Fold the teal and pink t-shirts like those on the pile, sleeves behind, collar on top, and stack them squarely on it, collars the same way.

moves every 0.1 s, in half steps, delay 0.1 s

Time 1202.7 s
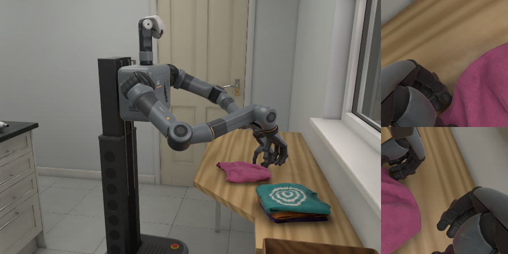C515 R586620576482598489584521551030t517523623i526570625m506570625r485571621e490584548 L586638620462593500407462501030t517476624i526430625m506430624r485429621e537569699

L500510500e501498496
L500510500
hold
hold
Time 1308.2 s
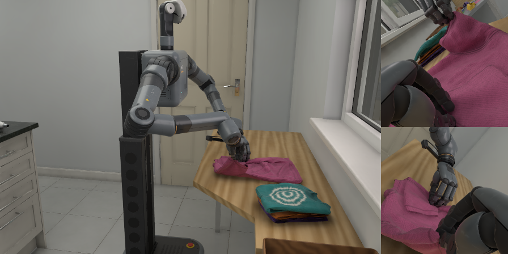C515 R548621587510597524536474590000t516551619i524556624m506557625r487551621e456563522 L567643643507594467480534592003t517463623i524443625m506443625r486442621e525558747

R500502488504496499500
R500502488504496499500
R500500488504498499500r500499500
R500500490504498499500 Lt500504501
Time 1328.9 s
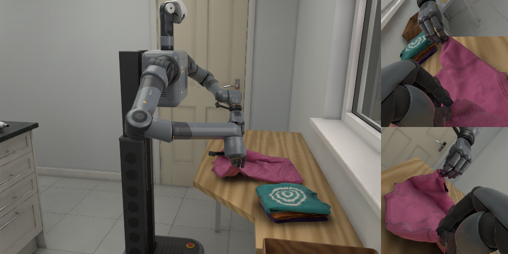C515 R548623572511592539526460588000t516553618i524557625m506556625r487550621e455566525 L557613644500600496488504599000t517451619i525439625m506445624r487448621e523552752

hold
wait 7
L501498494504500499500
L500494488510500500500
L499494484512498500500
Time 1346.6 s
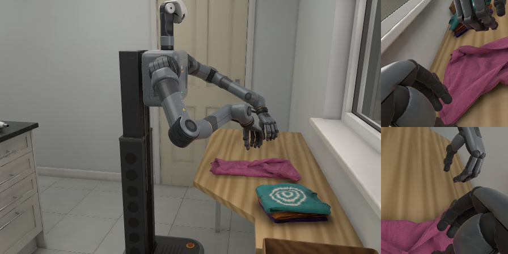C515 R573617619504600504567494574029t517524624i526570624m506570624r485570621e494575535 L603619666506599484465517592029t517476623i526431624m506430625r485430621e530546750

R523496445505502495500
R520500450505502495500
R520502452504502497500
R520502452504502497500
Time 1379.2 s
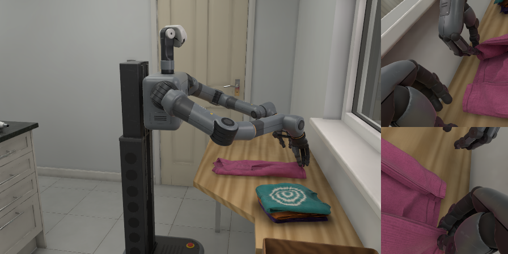C515 R627633601512596475548516586000t517547619i525559624m506557624r487553621e532579550 L627624650521597485442525577029t517476624i526430625m506430625r485430621e539579738

R507518519492496503500
R505516517492496503500
R502518514492496503500
R504516511494496503500
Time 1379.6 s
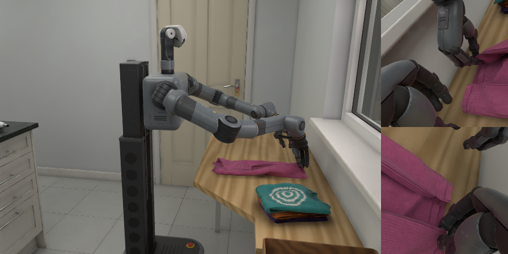C515 R628637605510595470545522587000t517547619i525559624m506557624r487553621e536579556 L627624650521597485442525577029t517476624i526430625m506430625r485430621e539579738

R504514511496496503500
R503512508496498501500
hold
R500502500
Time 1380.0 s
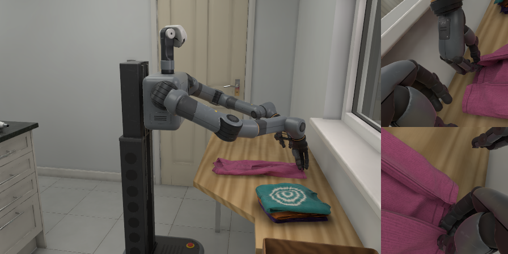C515 R629640607510594467543526587000t517547619i525559624m506557624r487553621e538578561 L627624650521597485442525577029t517476624i526430625m506430625r485430621e539579738

R500500500
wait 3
R498500500502498500500t504522488i498480491m500490496r500501500
R498500500504498499500t502507497i499489496m500496498r500504500
R498500500504500499500t500490503i500499499m500502500r499508500
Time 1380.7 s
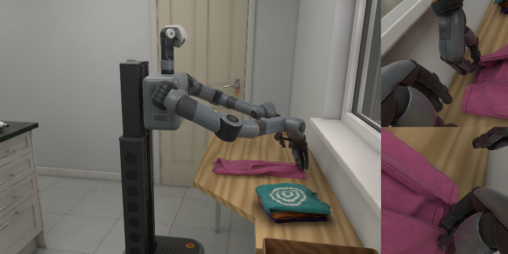C515 R629640607510594468542525587000t517547619i525559624m506558624r487553621e538579561 L627624650521597485442525577029t517476624i526430625m506430625r485430621e539579739

R498500500506500499500t500486504i500502500m500503500
R498502500506500497500t500480504i500505500m500507500r499508500
R500500500506500497500t500487503i500504501m500504501r500503500
R500498502508500497500t500492501i500505501m500505501r500505500
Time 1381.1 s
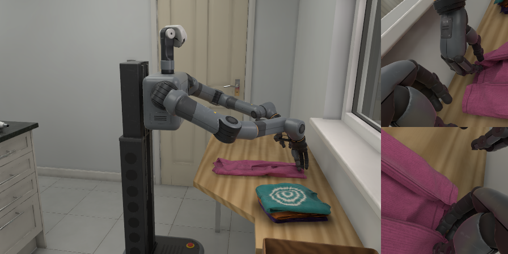C515 R629641607511595472543521588013t517532623i525562624m506562624r486562621e537580559 L627624650521597485442525577029t517476624i526430625m506430625r485430621e539579739

R501498504508500497500t500498500i500503500
R501500506508500497500t500498500i500504500m500504500r500505500
R501498506509500494500t500499500i500502500m500501500r500502500
R501496508511500494500t500497500i500503500m500503500r500503500 L500500500502500500500
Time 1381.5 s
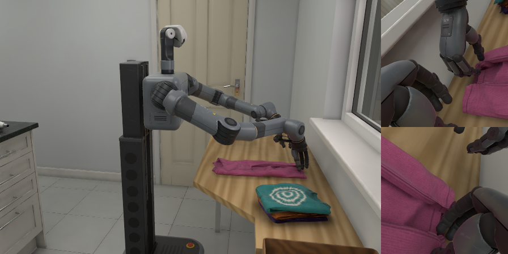C515 R629640609514597478543514589022t517527624i525566625m506566625r486566621e536581558 L627624650521597485442525577029t517476624i526430625m506430625r485430621e539579739

R501492508511500494500t500498500
R501492504510500496500t500497500i500503500m500503500r500503500
R498490502510500496500
R498482500510504496500t500498500m500502500
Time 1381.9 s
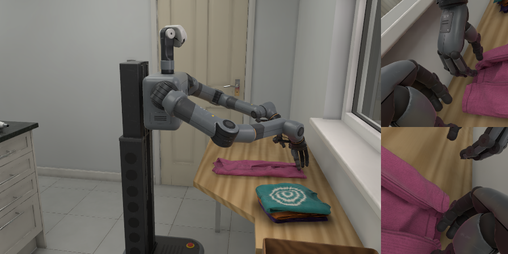C515 R630639610517597485543506590027t517525624i525569625m506569625r485569621e534583556 L627624650522597486442524578029t517476624i526430625m506430625r485430621e540579738

R495476495510506496500t500498500i500501500r500501500e485496474
R492472491510510496500i500501500r500501500
R492472491510512496500i500501500m500501500r500501500
R492476491508512499500i500501500r500501500
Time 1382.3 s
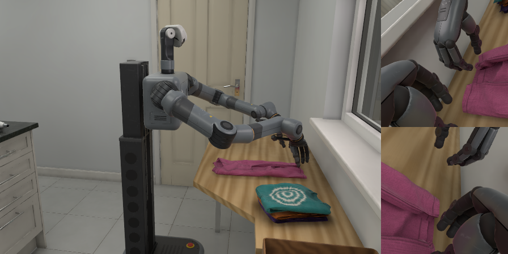C515 R629633609520598491549498587031t517523624i526570625m506570625r485570621e531583551 L627624650522597486442524578029t517476624i526430625m506430625r485430621e540578738

R494482491506514499500t500499500i500501500m500501500r500501500 Lt500501500i500499500m500499500r500499500
R494486491504514499500 L500500498500498502500
R494490489504516499500t500499500i500501500m500501500r500501500 L501500496500496502500
R494494489506518501500 L503500493500494502500
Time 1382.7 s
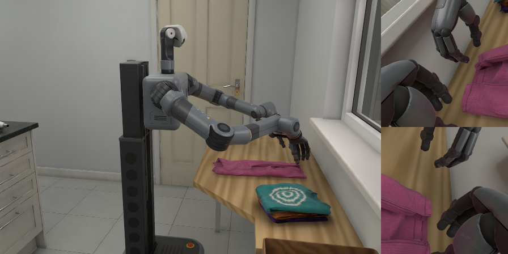C515 R627629607520598493558494582032t517522624i526571625m506571625r485571621e528583547 L627624649521597487441523577030t516477624i526430625m506430625r485429621e540579738

R496494489507520503500t500499500i500501500r500501500 L505500491503492504500t500501500i500499500m500499500r500499500
R496494487507520503500 L504502489503490504500
R495494485507520503500t500499500m500501500 L506502487501488504500t500502500i500498500m500498500r500498500
R495496485505522503500 L508502486501486506500i500499500r500499500
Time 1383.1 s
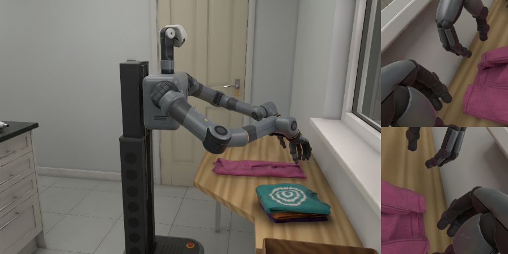C515 R626628605517598496569491572034t517522624i526572625m506572625r485572621e525585545 L628624648519598489435521573032t516477624i526429625m506429625r485429621e541580736

R496496487504522501500i500501500r500501500 L507502484503486506500i500499500r500499500
R496496489506520501500 L507504484503488504500
R496496489507520503500 L507504484501488504500t500501500i500499500m500499500r500499500
R496500489505518503500 L505504485501488506500
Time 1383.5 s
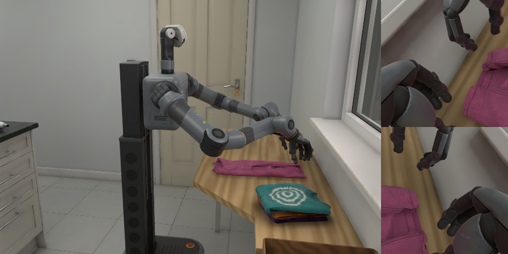C515 R625627602515599497580490559035t517521624i526573625m506573625r485573621e523588543 L630625644516598492427518566034t516479624i526428625m506428625r485427621e543583731

R499500492504516501500t500499500 L506504487503488506500
R501500492504514501500 L506504487503490504500
R501502492503514504500 L506504487501492504500
R501504494503514504500 L506506487501492504500
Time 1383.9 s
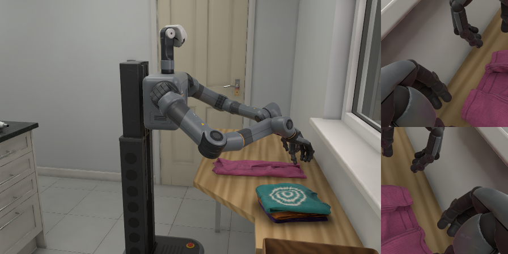C515 R625627599513599499587489548036t516521624i526573625m506573625r485573621e521590543 L631626641513599494421514560035t516479624i526427625m506427625r485427621e545585727

R503506495502512502500m500501500 L508506486501492504500t501501500i500499500r500499500
R503506493502512502500 L506508487501492504500
R505508491503512504500 L506508487501492504500
R505510493505510503500 L506508487503492504500
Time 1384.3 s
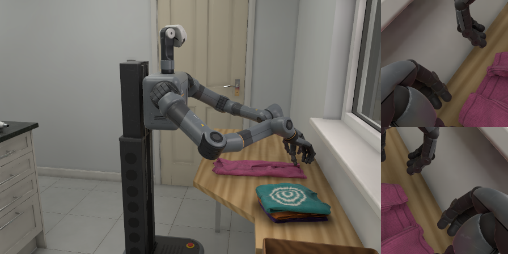C515 R626629598510599500591491539036t516521624i526573625m506574625r485573621e521591544 L632628639510599495417511555037t517480624i526426625m506427625r485426621e547586722

R507508495502510502500t500499500i500501500r500501500 L506508487503492504500
R507510495502510502500 L506510487500492502500
R507510495503508504500 L506510487500492502500m500499500
R505512495503508504500 L506508487501494504500
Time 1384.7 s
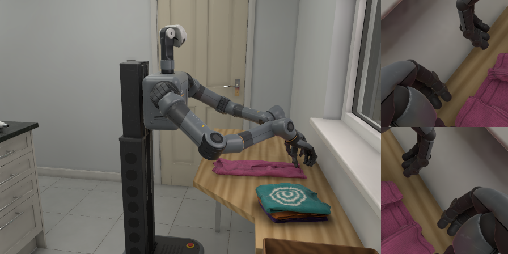C515 R627631597508600501594492532037t516520624i526574625m506574625r485574621e521592546 L634630636508600496414509550037t517480624i526426625m506427625r485426621e548587718

R506510497502508502500 L506508487501494504500
R504508497500504502500
hold
R500498502
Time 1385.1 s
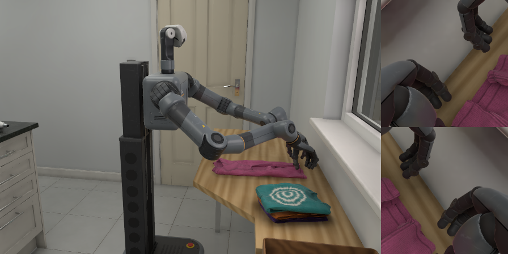C515 R628633596506600502596493528037t516520624i526574625m506574625r485574621e522593547 L635631634506600497412507547037t517480624i526426625m506426625r485426621e550587714

hold
hold
L500500498
hold
R500498498
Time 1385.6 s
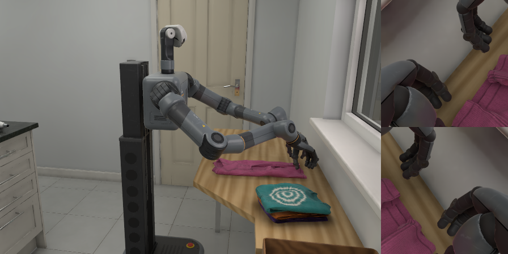C515 R628633596506600502596493528037t516520624i526574625m506574625r485574621e522592547 L635631634506600497412507547037t517480624i526426625m506426625r485426621e549587714

hold
R500500500
hold
R500500500
R502500502 L500502500
R503502504500500502500 L502504500500502502500
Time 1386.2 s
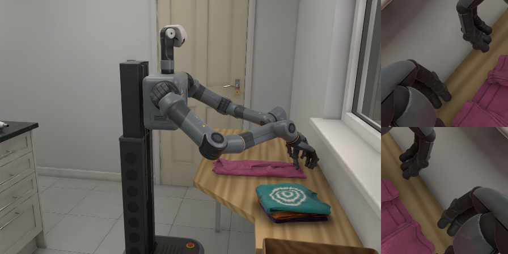C515 R628633596506600502596493528037t516520624i526574625m506574625r485574621e522592547 L635631634506600497412507547037t517480624i526426625m506426625r485426621e550587714

R505506507499498504500 L504508497501502504500
R508510509499496504500 L506510497503502504500
R508514511499496504500 L506514497503504504500
R506516509499498504500 L506514497503504504500
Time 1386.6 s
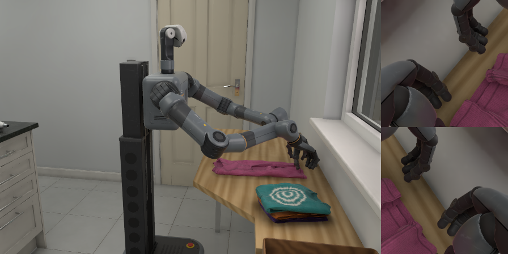C515 R629634598504600501595496530037t516520624i526574625m506574625r485574621e524592549 L635633633504600498412504548037t517480624i526426625m506426625r485426621e550587712

R505516507 L504516497503502504500
R505516505498500502500 L502518498
R503518506 L502518500500500502500
R501518504500500502500 L502518500500500502500
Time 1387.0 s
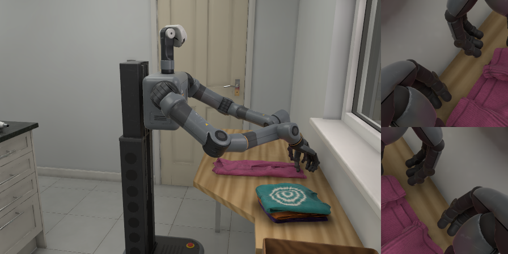C515 R631638599501600500595499531037t516520624i526574625m506574625r485574621e526591552 L636636633501600500413501550037t517480624i526426625m506426625r485426621e551587710

R500518502500500502500 L502516500
R500516502 L500514500
R500510500 L500510500
hold
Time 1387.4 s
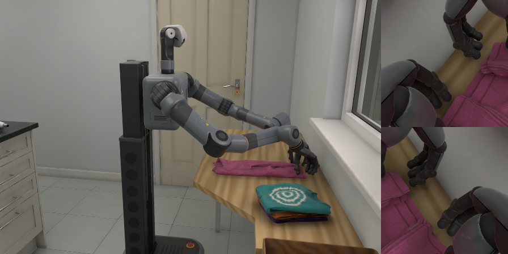C515 R631642600500600500595500531037t516520624i526574625m506574625r485574621e526592554 L637640633500600500413500550037t517480624i526426625m506426625r485426621e551588708

R500500500
hold
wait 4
R500504500 L500502500
R500506500 L500504500
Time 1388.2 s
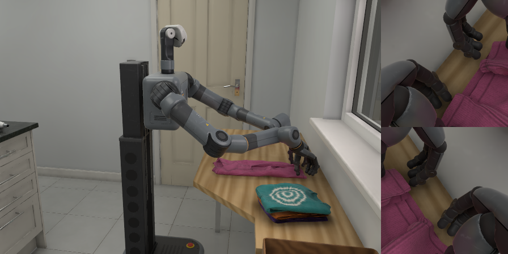C515 R631642600500600500595500531037t516520624i526574625m506574625r485574621e526592554 L637641633500600500413500550037t517480624i526426625m506426625r485426621e551588708

R498506500 L498506500
R500504500 L498506500
R500504500 L500506500
R500504500 L500504500
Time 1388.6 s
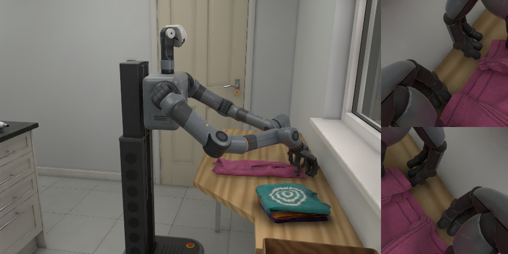C515 R631644600500600500595500531037t516520624i526574625m506574625r485574621e526593554 L637642633500600500413500550037t517480624i526426625m506426625r485426621e551588708

R500506500 L500504500
R500506500 L500504500
R500506500 L500504500t499501500
R500508498 L500506500
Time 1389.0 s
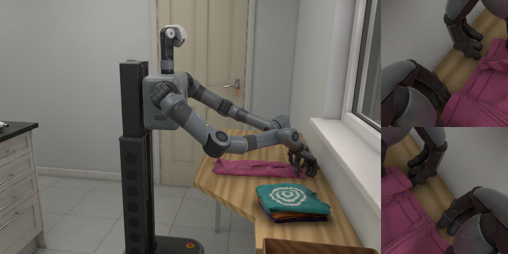C515 R631644600500600500595499531038t516520624i526574625m506574625r485574621e526593555 L637642633500600500413500550037t517480624i526426625m506426625r485426621e551589708

Rt501500500
L500506500
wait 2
R500508500i500499500m500499500r500497500 Lt500499500i500501500m500501500r500503500
Rt500505499i500496499m500498499r501493500 L498506500t501494499i500504499m500503499r501506500
R498508498t500502500i500496500m500497500r500498500 L498506502t500498500i500503500m500504500r500503500
